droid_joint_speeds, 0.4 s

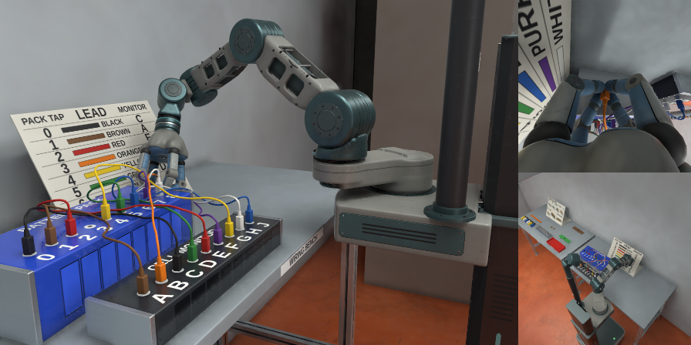R joints -52 62 46 82 -62 56 -115, 542 256 72, -21 53 -82, -87 28 41, 6, tips 0 -12 155, 14 0 155, 0 12 156, -11 0 155. Torso joints 592. Base. Camera -119 1043 360, 45 -87 -23, -89 -46 -1

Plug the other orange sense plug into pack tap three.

[0.21, -0.19, -0.21, 0.01, -0.30, 0.09, 0.34, 1.00, 0.000, 0.000, 0.000, 0.000, 0.000, 0.000, 0.000, 0.000, 0.000, 0.000, 0.000, 0.000, 0.000, 0.000, 0.000, 0.000]
